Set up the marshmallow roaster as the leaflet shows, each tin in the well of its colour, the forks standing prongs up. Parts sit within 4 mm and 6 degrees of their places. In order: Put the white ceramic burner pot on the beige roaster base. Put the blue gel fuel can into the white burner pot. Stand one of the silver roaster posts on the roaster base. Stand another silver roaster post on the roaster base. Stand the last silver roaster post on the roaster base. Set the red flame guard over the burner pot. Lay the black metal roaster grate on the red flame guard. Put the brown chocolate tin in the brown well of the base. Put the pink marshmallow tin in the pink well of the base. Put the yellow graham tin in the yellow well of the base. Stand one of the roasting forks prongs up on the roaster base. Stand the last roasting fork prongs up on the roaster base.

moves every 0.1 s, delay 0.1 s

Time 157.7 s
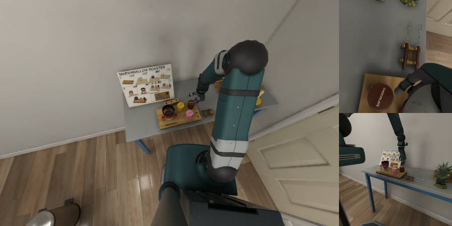C561 R550681378445580523574560469047t515504624i516589626m506543574e554554316

R510500504488515500500
R510500504488515499500
R510500504488514499500
R510500504488514498500
R510499505488515498500
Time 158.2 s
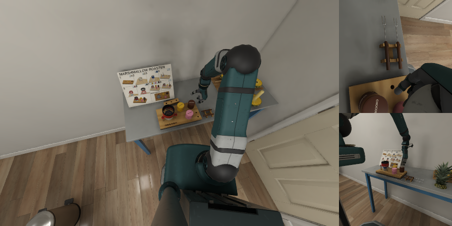C561 R556681380452586519561548437047t515504624i516589626m506543574e556561322

R510499505488514497500
R510500504488513497500
R509500504488513497500
R507500504491510497500
R505500503494507498500
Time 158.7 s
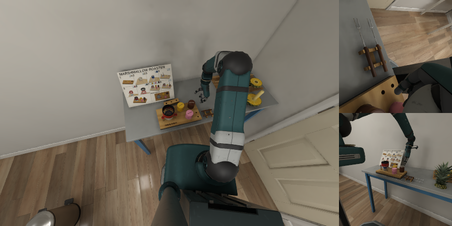C561 R561681382461592510544528415047t515504624i516589626m506543574e559570329

R503500501497503499500
R501501500499501500500
R500500500
hold
hold
hold
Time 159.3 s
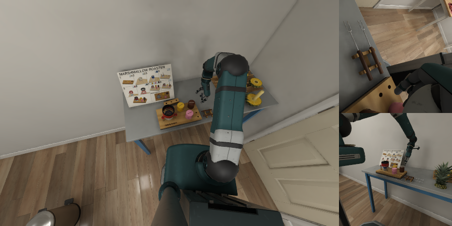C561 R563681382463592508541524412047t515504624i516589626m506543574e559572330

B498500496
B494500484
B487500468
R502499498 B481501452
B476501440
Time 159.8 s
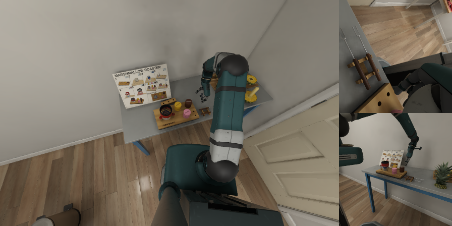C561 R563681382463593508541524412047t515504624i516589626m506543574e559572330

R502500499 B474502434
R501500500 B473502433
B474502435
B477501444
B481501454
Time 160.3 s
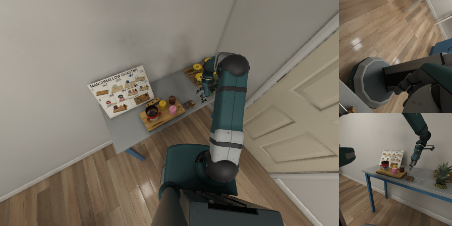C561 R563681382463592508541524412047t515504624i516589626m506543574e559572330

R498501501 B487501468
B494500484
R498500501
hold
hold
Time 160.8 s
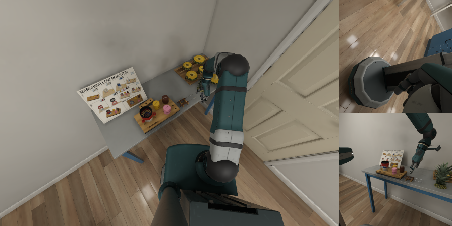C561 R563681382463592508541524412047t515504624i516589626m506543574e559572330

hold
R500500500
hold
hold
hold
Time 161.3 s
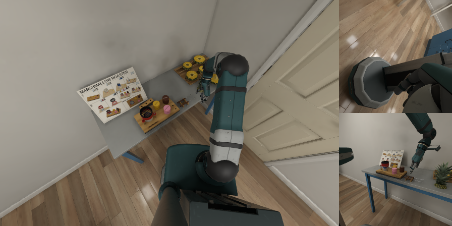C561 R563681382463592508541524412047t515504624i516589626m506543574e559572330

R495504501500499500500t500509500i500492500
R488509503500497500500t500512500i500490500
R480515506500495500500t500511500i500490500
R474520508500494500500t500510500i500489500
R472522508500494500500t500509500i500488500
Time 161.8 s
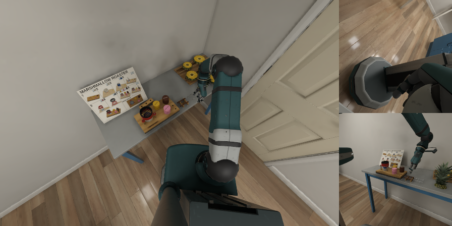C561 R554687385462592505546524415029t515516624i516578626m506543574e555577333

R473521508500494500500t500509500i500487500
R479516506501495500500t500509500i500493500
R486511504501497500500t500509500i500494500
R494506502t500504499i500493498
R499502501500499500500t500503500i500497500
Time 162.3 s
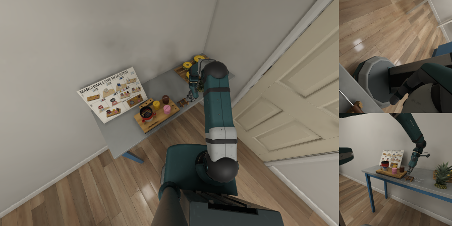C561 R544695387462593503553524418010t515529624i516564626m506543574e548584337

Rt500504499i500494499
R501499500500500500500t501510497i501490497m500500497
R501500500t500501500i500501500m500501500
R499506501i499505501m500500501
R498514502500499500500
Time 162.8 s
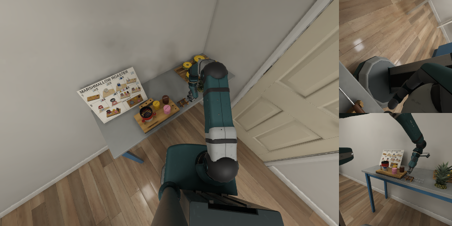C561 R544696388462593503553524419004t515533624i516560625m506544574e548585337

R496521504
R495524505500499500500
R495524504500498500500
R496522503
R497519503
